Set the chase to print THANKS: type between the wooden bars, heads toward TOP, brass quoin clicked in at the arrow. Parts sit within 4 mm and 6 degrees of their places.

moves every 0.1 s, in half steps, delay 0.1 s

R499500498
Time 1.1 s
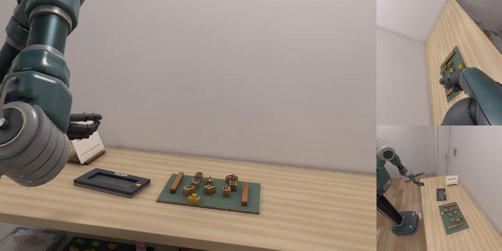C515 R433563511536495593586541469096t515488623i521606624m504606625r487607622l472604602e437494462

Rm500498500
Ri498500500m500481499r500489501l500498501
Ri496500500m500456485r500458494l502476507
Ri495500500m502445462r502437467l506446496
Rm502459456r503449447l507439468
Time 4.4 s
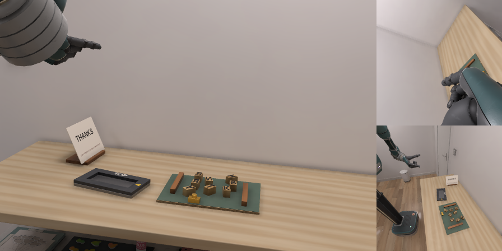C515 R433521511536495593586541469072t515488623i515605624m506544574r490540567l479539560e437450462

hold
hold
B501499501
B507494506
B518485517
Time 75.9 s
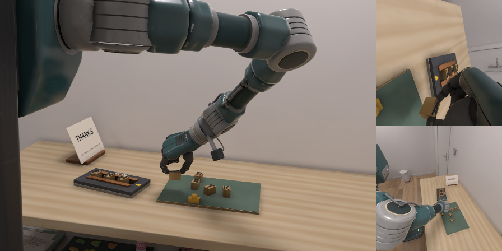C515 R493613543497585553401503490015t515526625i515568625m507544564r490541557l478541551e544514469

R470496505500538498500
R469496507500538498500
R469498507500538498500
R469500507500538498500
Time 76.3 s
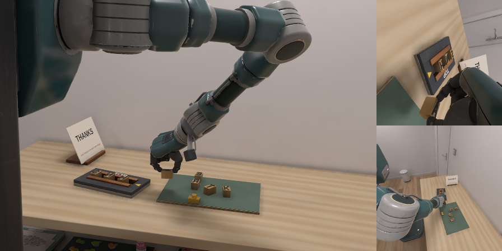C515 R488613544511585552401504514015t515526625i515568625m507545563r490542556l478542551e541510474

R469498507500536498500
R469498507500536498500e478508528
R469498507500538498500e479520524
R469500507499538498500e480528522
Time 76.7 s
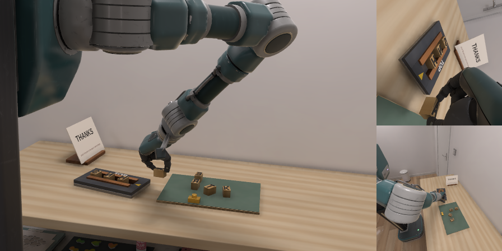C515 R482613546527585546410505543015t515526625i515568625m507545563r490542556l478542551e536509481

R471498509500538498500e480530520
R469498507500538498500e479536519
R469498507499536498500e471536524
R471500509499536498500e465524530
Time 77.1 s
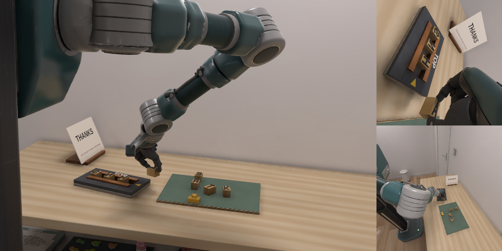C515 R476613547540585536426507566015t515526625i515568625m507545563r490542556l478542551e532516486

R471498509500538498500
R471498509500538498500
R471498509498538500500
R471498509498538500500
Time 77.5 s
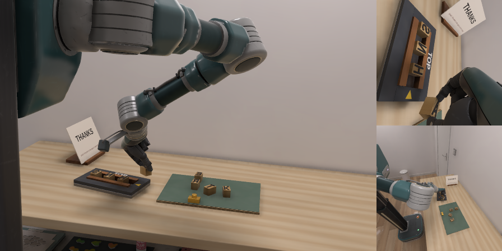C515 R472613549548584524444508582015t515526625i515568625m507545563r490542556l478542551e523521493

R471500509499538498500
R471500509499536498500e447518530
R473498510498536500500e447514528
R473498510500538500500
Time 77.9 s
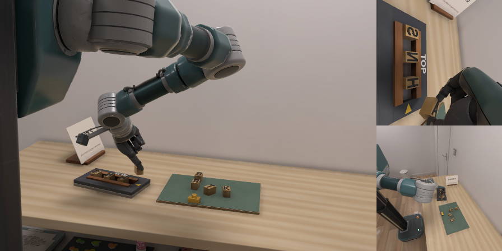C515 R466613551554584507471511595015t515526625i515568625m507545563r490542556l478542551e513525499

R473498510498538500500
R473500508498538500500
R473500508498538500500
R473500508498536500500
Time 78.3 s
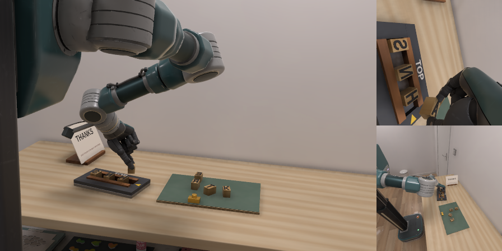C515 R461613552553584490499512599015t515526625i515568625m507545563r490542556l478542551e503529503

R473500510498536500500
R473502510500536500500e443514512
R473506508500532500500
R473508508500524500500
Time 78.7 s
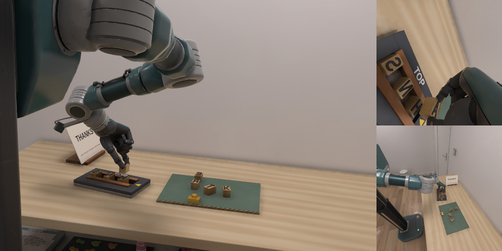C515 R455614554548584475526513596015t515526625i515568625m507545563r490542556l478542551e492533506

R474512506498518500500
R481512503500510500500
R489506501
hold
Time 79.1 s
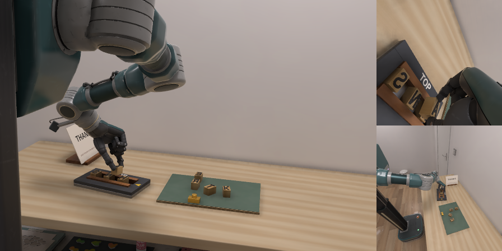C515 R450616555545584468539514591015t515526625i515568625m507545563r490542556l478542551e483536506

hold
hold
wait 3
R500500500
hold
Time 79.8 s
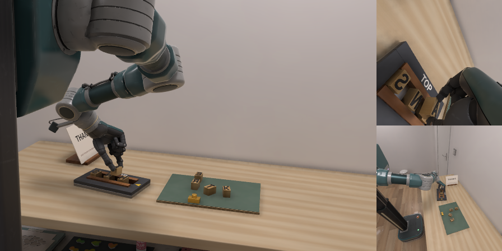C515 R450616555545584469539514591015t515526625i515568625m507545563r490542556l478542551e483537506

hold
R497500497
R497506495498500500500
R497512495
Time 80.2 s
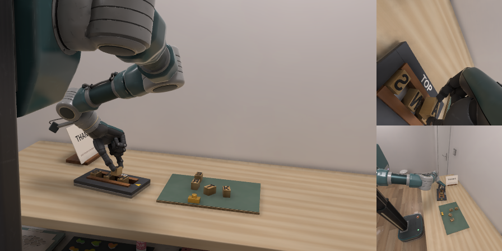C515 R450616556545584469539514591015t515526625i515568625m507545563r490542556l478542551e483537506

R497516495498500500500
R497514497
R500508500
R501502502
